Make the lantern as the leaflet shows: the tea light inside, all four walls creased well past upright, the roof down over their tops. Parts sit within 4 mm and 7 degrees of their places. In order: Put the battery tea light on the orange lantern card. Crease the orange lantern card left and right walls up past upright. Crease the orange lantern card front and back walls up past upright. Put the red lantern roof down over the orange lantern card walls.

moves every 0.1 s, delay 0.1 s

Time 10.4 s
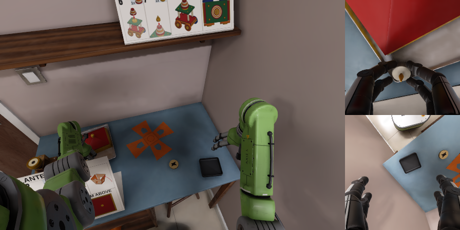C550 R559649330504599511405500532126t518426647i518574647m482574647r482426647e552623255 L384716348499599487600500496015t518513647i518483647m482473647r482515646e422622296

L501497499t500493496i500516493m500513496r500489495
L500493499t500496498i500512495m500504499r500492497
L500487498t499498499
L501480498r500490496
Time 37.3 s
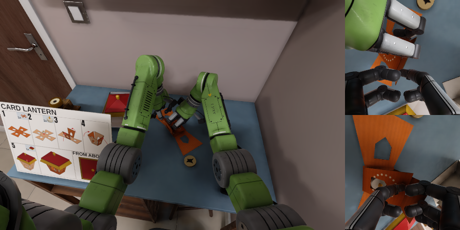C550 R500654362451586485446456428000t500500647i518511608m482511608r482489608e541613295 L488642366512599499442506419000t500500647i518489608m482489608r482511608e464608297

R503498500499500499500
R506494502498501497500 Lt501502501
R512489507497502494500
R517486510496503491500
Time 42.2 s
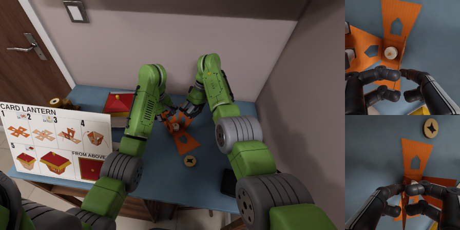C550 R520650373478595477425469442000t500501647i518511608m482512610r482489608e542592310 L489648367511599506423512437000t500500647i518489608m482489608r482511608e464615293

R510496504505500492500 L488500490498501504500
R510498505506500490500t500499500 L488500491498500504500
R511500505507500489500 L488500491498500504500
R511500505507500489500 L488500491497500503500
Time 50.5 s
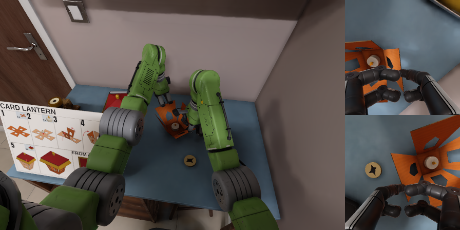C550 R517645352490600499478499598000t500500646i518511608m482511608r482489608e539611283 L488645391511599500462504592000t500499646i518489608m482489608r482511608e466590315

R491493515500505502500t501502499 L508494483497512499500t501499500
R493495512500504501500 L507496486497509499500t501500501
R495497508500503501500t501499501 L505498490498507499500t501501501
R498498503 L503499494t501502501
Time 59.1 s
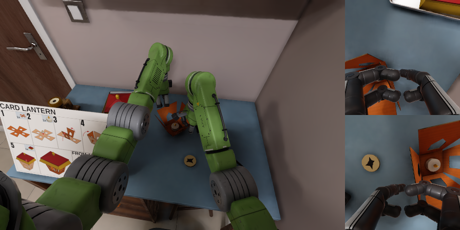C550 R518648352497600501462498592000t500500647i518511608m482511608r482489608e538613282 L485648389496600491479508598000t500500646i518489608m482489608r482511608e469591320

R500482499e500483502 L500481498e500482501
R501477498e500478502 L500476498e500477502
R501471498e500473502 L500472498e500473502
R501472498e500474502 L500472498e500474502
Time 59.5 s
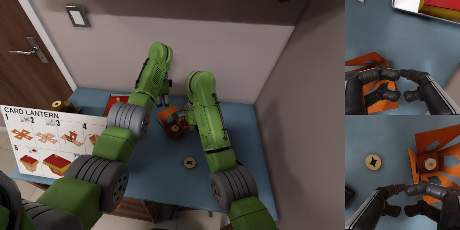C550 R518647352497600501462498592000t500500647i518511608m482511608r482489608e538613282 L485647389496600491479508598000t500500646i518489608m482489608r482511608e469591319

R500476499e500477503 L500476498e500476501
R500477499e500478503 L500477499e500477502
R500478499e500478502 L500478499e500478502
R500479499e500479502 L500479498e500478501
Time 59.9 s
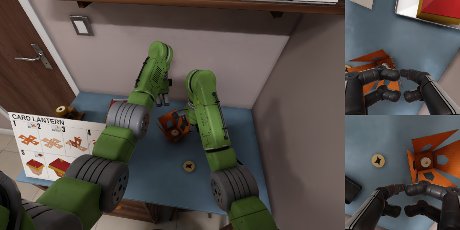C550 R518646352497600501462498592000t500500647i518511608m482511608r482489608e538612282 L485646389496600491479508598000t500500646i518489608m482489608r482511608e469590320

R500478498e500479502 L500478498e500477501
R500478498e500479502 L500477498e500478501
R500479498e500479502 L500477498e500478501
R500479499e500479503 L500479498e500478501
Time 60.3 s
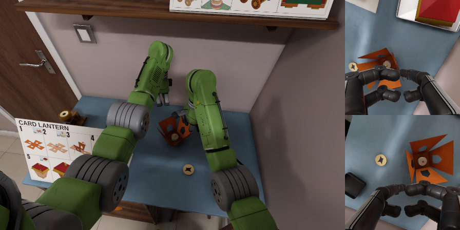C550 R518646352497600501462498592000t500500647i518511608m482511608r482489608e538612282 L485646389496600491479508598000t500500646i518489608m482489608r482511608e469590320

R501478499e500479503 L500478498e500478501
R501480499e500480502 L500480498e500479501
R500484499e501483501 L500484498e500481501
R500491498e500490501 L500491498e500487501
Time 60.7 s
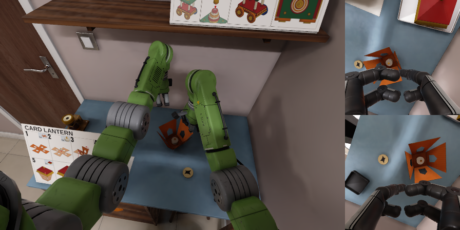C550 R519646352497600501462498592000t500500647i518511608m482511608r482489608e538612282 L485646389496600491479508598000t500500646i518489608m482489608r482511608e469590319

R500496498e500496501
Re500499502
L500498499
hold
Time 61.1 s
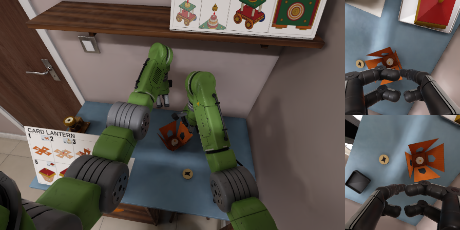C550 R518647352497600500462498592000t500500647i518511608m482511608r482489608e538612281 L485648389496600491479508598000t500500646i518489608m482489608r482511608e469590320

hold
Lt501504502i500499504m500499504r500501504
Lt505521507i500491521m500490521r500510521
Lt510544507i500467537m500467537r500533537
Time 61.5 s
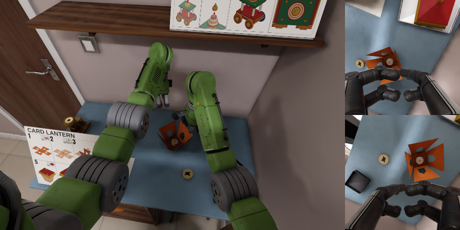C550 R518647352497600501462498592000t500500647i518511608m482511608r482489608e538612281 L485647389496600491479508598000t500502648i518488611m482488611r482511611e469590319

Lt514558501i500450533m500450533r500550533
Lt511548496i500448517m500448517r500552517
Lt506532493r500534503
Lt505516494i500484498m500484498r500516498
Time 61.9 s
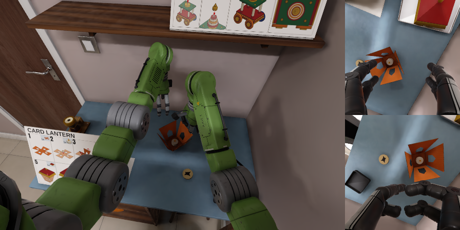C550 R518647352497600501462498592000t500500647i518511608m482511608r482489608e538612281 L485647389496600491479508598112t514563651i518436648m482436648r482564648e469590319

Lt504507497i500495499r500505499
hold
R501500498 L498499498501498500500t501495500i500506500m500506500r500495500
R502502496501499500500 L494500499502494501500t500488500i500512500m500512500r500488500
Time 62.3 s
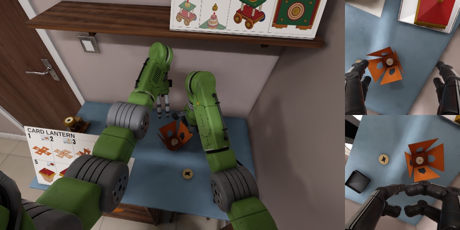C550 R518647352497600501462498592000t500500647i518511608m482511608r482489608e538612281 L485647389496600491479508597126t519574647i518426647m482427646r482574647e469590319

R503504493501498500500 L489503501503489502500t500488500i500512500m500512500r500488500
R504507491502497500500 L486505502503485502500t500491500i500511500m500511500r500489500
R505509491502497501500 L485508502504483502500t500494500i500511500m500511500r500489500
R505510491502498501500e504508489 L484507503505482502500t500495500i500511500m500512500r500489500
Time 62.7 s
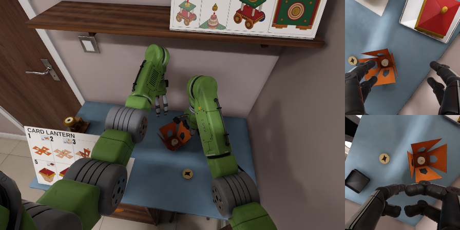C550 R520650350496600503459496591000t500500647i518511608m482511608r482489608e538615279 L480649391495600494462503593103t519560647i518441647m482441647r482559647e467593319

R505510491502498500500e504505487 L484508503504482502500t500495500i500511500m500511500r500489500
R504511490502497500500 L484508503504482502500t500493500i500511500m500512500r500489500
R504511490502497501500 L484509502505482502500t500492500i500511500m500512500r500489500
R504510491502497501500 L483509502505482502500t500492500i500511500m500512500r500489500
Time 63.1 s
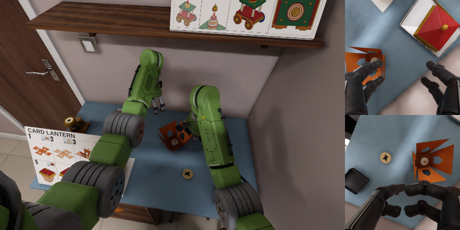C550 R521655346495600505456493589000t500500647i518511608m482511608r482489608e540619273 L473654393493600499439496579082t519552647i518455647m482455647r482546647e465598318

R505510491502497500500 L483509502505482501500t500491500i500512500m500512500r500488500
R505509491502497500500 L484508503505482501500t500491500i500512500m500512500r500488500
R505510491502498500500 L484508503505483501500t500491500i500511500m500505500r500489500
R505510491502498500500 L483507503505483501500t500490500i500506500m500505500r500494500
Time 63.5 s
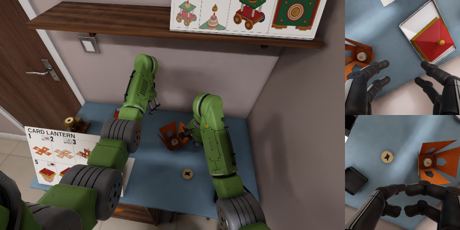C550 R523659343494600508452490587000t500500647i518511608m482511608r482489608e542624268 L466658395491600504421490560057t519541647i518468647m482469647r482532647e462604316

R504510491502497500500 L483508502505482501500t500488500i500504500m500504500r500495500
R504510491502497500500 L483508503505482500500t500498499i500503499m500503499r500497499
R504510491502497500500 L483509503505482500500t500496499i500509498m500509498r500491498
R505509491503497500500 L483508503506483500500t500497500i500501500m500501500r500499500
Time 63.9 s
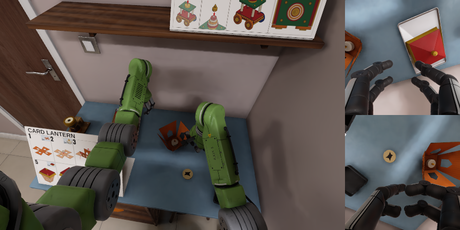C550 R525664340494599511449488585000t500500647i518511608m482511608r482489608e543628263 L459662397489599508408487537042t518532647i518474647m482473646r482526647e459607315

R505509491503497500500 L483508503506483500500t500497500i500502500m500502500r500498500
R504508491502498500500 L483508502506482499500t500492498i500507498m500507498r500493498
R504509491502498500500 L483508502506482499500t500499500i500498500m500499500r500502500
R505509491502497500500 L483508503506483499500t500498501i500496501m500497501r500504501
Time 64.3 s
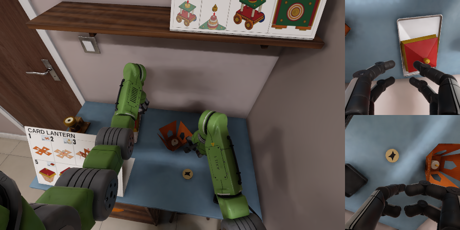C550 R527668337494599514446485582000t500500647i518511608m482511608r482489608e545631257 L451666398487598513402486510030t518526646i518480645m482479645r482520645e456611314

R505509492502497500500 L483507504506483499500t500501501
R504509492502497500500 L483508503506483499500
R504509491502497499500 L483508502506483499500
R505508491503497499500 L482508502506482498500m500499500
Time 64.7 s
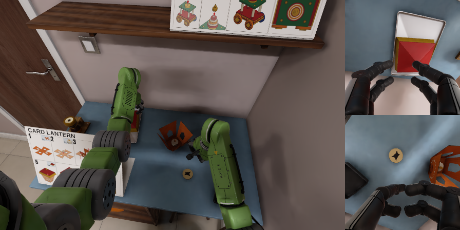C550 R529672334493598517442482579000t500500647i518511608m482511608r482489608e546634252 L444669401485597517402487484036t518526647i518474647m482475647r482526647e453613313

R505508491503497500500 L483507503506483498500
R505508491502498500500 L482508503506483498500
R504509491502498499500 L482508503507483498500
R504509492502497499500 L483509503507483497500
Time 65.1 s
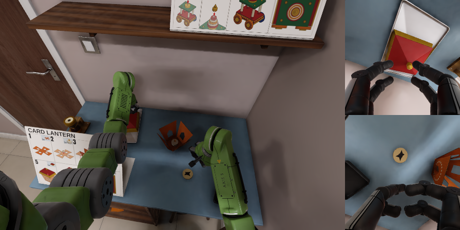C550 R531675331493598520439480577000t500500647i518511608m482511608r482489608e547636246 L436673403483596521409493459036t518526647i518474647m482474647r482526647e450615312

R504509492502497500500 L484508502506485497500
R504507494502498500500 L488507501504488498500
R502506495 L493505500503493499500
L497502499502497500500
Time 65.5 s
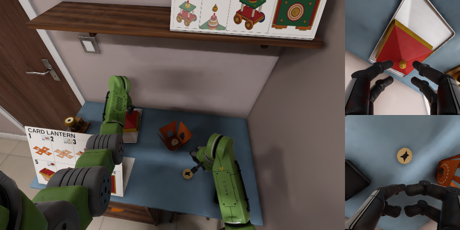C550 R532679328493597522436479574000t500500647i518511608m482511608r482489608e548638241 L430677404482595524419500441036t518526647i518474647m482474647r482526647e447616311

hold
L501498499500500500500
hold
hold
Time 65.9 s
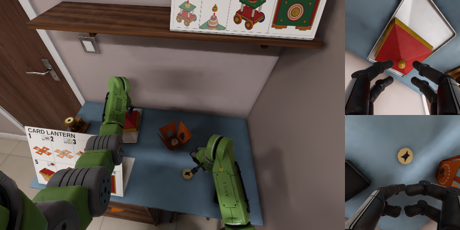C550 R532679328493597522436479574000t500500647i518511608m482511608r482489608e548638240 L430677404482595525420500440036t518526647i518474647m482474647r482526647e447617311

L501507499
L501515499
L501518500
L501517500
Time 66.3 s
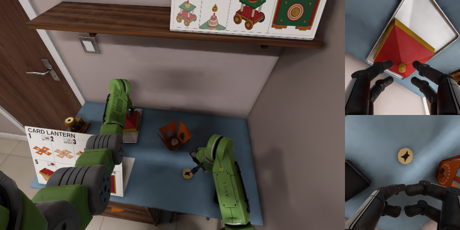C550 R532679328493597522436479574000t500500647i518511608m482511608r482489608e549638240 L430681404482595525420500440036t518526647i518474647m482474647r482526647e447617311

L501516499
L501514498
L501510498500500500500
L500506499
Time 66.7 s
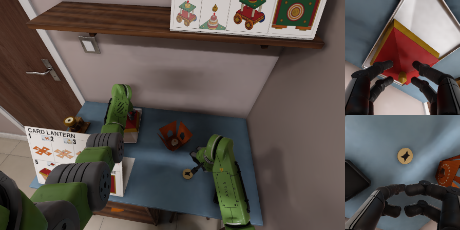C550 R532679328493597522436479574000t500500647i518511608m482511608r482489608e548638240 L430689404482595525420500440036t518526647i518474647m482474647r482526647e447616312

L500502499
hold
hold
hold
Lt500495500i500506500m500505500r500495500
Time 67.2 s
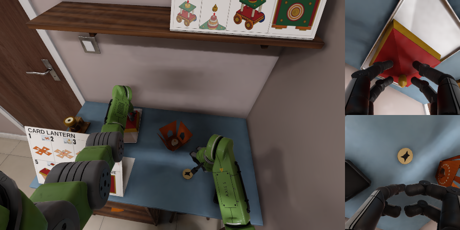C550 R532679328493597522436479574000t500500647i518511608m482511608r482489608e549638240 L430690404482595525420500440036t518526647i518474647m482474647r482526647e447616313

hold
Lt500495500m500505500r500494500
Lt500495500i500506500m500505500r500494500
Lt500495500i500506500m500505500r500494500
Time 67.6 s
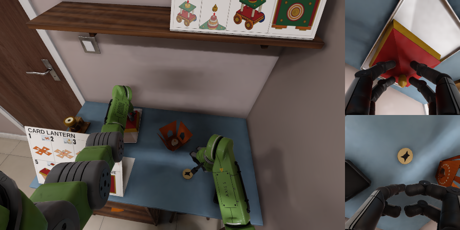C550 R532679328493597522436479574000t500500647i518511608m482511608r482489608e548638240 L430690404482595525420500440025t518521647i518480647m482479647r482521647e447616313

Lt500495500i500506500m500505500r500494500
Lt500495500i500506500m500505500r500494500
Lt500495500i500506500m500505500r500494500
Lt500495500i500506499m500505500r500499499
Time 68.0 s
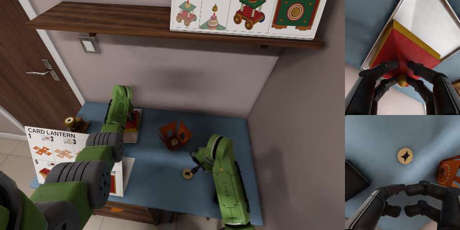C550 R532679328493597522436479574000t500500647i518511608m482511608r482489608e548638240 L430690404482595525420500440013t519515647i518485647m482484647r482516648e447616313

Lt500495500i500507499m500500499
Lt500495500i500507499m500500499
Lt500495500i500506499r500498499
Lt500495500i500506499
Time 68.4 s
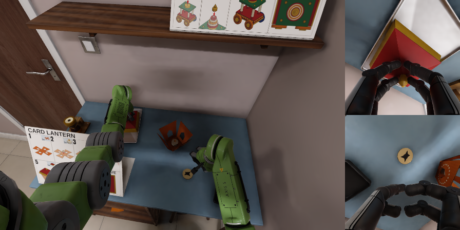C550 R532679328493597522436479574000t500500647i518511608m482511608r482489608e548638240 L430689405482595525420500440003t519508647i518490647m482485646r482518647e447616313

Lt500498498i500506497m500505498r500493497
Lt500493495i500516492m500515494r500482493
Lt500486491i500526485m500525488r500472486
L500498499t500485491i500527484m500525487r500470485
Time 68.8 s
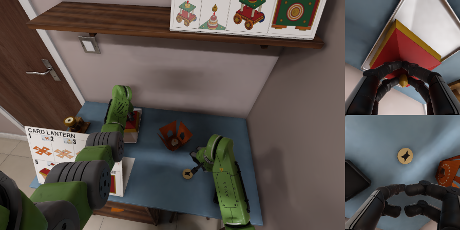C550 R532679328493597522436479574000t500500647i518511608m482511608r482489608e548638240 L430690404482595525420500440000t519505645i518493646m482488645r482517647e447616313

L500495499t500492496i500517492m500516493r500480491
L500489499t500499500i500506498m500505499r500490497
L501482499t500502501i500501500m500502500r500494499
L505476498t500502500i500501499r500494498
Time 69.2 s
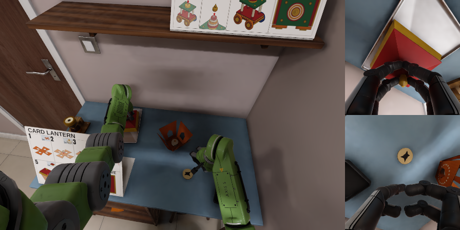C550 R532679328493597522436479574000t500500647i518511608m482511608r482489608e549638240 L430687404482595524420500440000t519506645i518494646m482487646r482516647e447616312

L512474494501497500500
R501500499 L522471490501494500500
L532468485501492499500t500492496i500513494m500515493r500483493
L540466482502491499500t500484491i500523486m500527486r500472486
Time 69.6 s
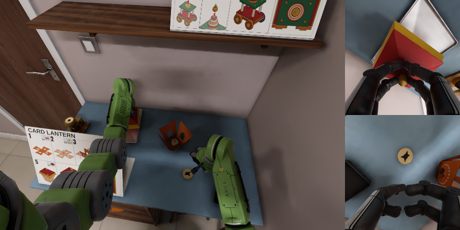C550 R532680328493597522436479574000t500500647i518511608m482511608r482489608e549638240 L437676402481595525423501436000t519507645i518493645m482486647r482516647e450619309

L544469480502490499500t500484491i500524486m500528485r500471485
L545473478502490499500t500491496i500513493m500518492r500481492
L546476476502491499500t500499500i500503499m500508497r500491497
L547479475502491499500t500502501i500498501m500504499r500496499
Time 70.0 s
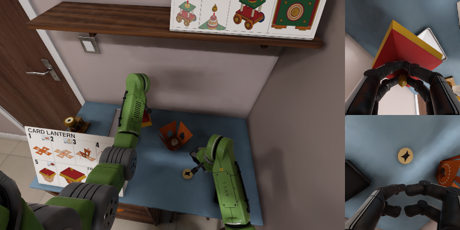C550 R532680328493597522436479574000t500500647i518511608m482511608r482489608e548638240 L454664393479594526433505426000t519506644i518495644m482486646r482515646e457623303

L547481475502491498500t500502500m500504499
L548484474502491498500r500495498
L548487472502491499500t500497498i500505497m500510496r500490496
L549491471502491499500t500488494i500517490m500522490r500478489
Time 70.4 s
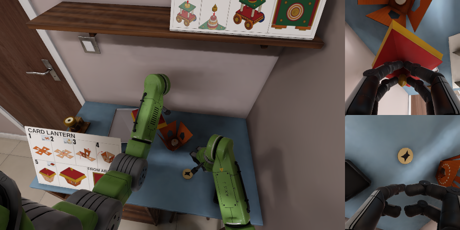C550 R532680328493597522436479574000t500500647i518511608m482511608r482489608e548638240 L474657383478594527443510418000t519508645i518493645m482485647r482515647e466625297

L549494471502491499500t500481489i500527483m500532482r500468482
L548498470501492499500t500485492i500521487m500528485r500472485
L547502470501493499500t500492496i500512494m500518492r500481492
L541506473501494499500t500499500i500501499m500508497r500491497
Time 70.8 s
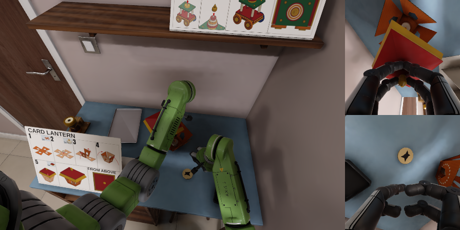C550 R532680328493597522436479574000t500500647i518511608m482511608r482489608e548638240 L494655371475593527453513412000t518506644i518496644m482487646r482514646e474625292

L530510480501495499500t500503501i500497502m500503499r500496499
L517509488i500497501m500504499
L506504495
Lt500493497i500511495m500516494r500484494
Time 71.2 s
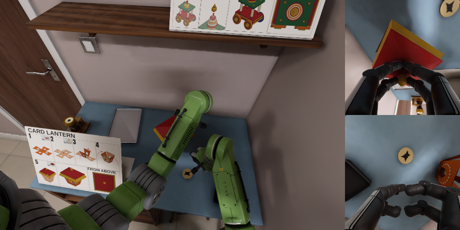C550 R532680328493597522436478574000t500500647i518511608m482511608r482489608e548638240 L505658364475593527459515410000t518509645i518493645m482485646r482515646e479627288

Lt500484492i500522487m500527486r500473486
Lt500481490i500526484m500532483r500468483
Lt500489494i500516491m500523489r500477489
Lt500496498i500506497m500513495r500487495
Lt500503501i500497502m500504499r500496499
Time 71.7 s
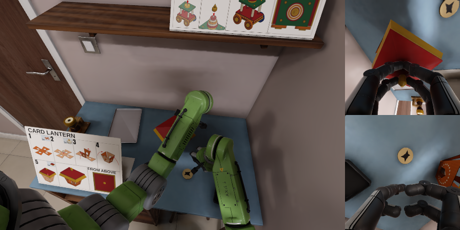C550 R532680328493597522436478574000t500500647i518511608m482511608r482489608e548638240 L505658364475593527459515410000t519506644i518496644m482486646r482514646e479627288

Lt500503501
Li500497501
Lt500494497i500508496m500513494r500486494
Lt500485493i500520489m500525488r500475488
Lt500481489i500526483m500531482r500468482
Lt500487493i500520488m500527486r500473486
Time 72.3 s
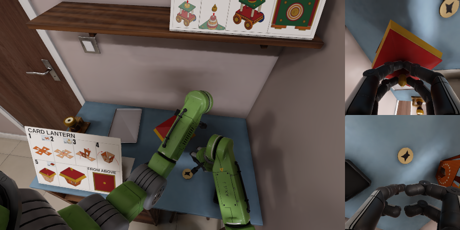C550 R532680328493597522436478574000t500500647i518511608m482511608r482489608e548638240 L505658364475593527459515410000t518506644i518495644m482486646r482514646e479627288

Lt500494497i500510495m500517493r500482493
Lt500501500i500500501m500507497r500493497
Lt500504501i500496502m500504499r500496499
hold
hold
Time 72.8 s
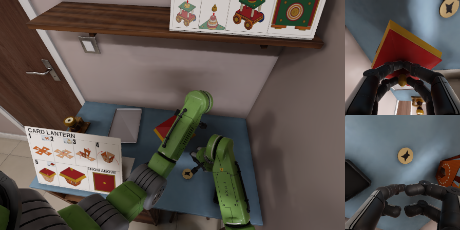C550 R532680328493597522436478574000t500500647i518511608m482511608r482489608e548638240 L505658364475593527459515410000t518508644i518494645m482486646r482515646e479627288

Lt500492497i500512494m500517493r500482493
Lt500483492i500524486m500528486r500471486
Lt500481490i500526483m500531482r500468482
Lt500490495i500515492m500522489r500478489
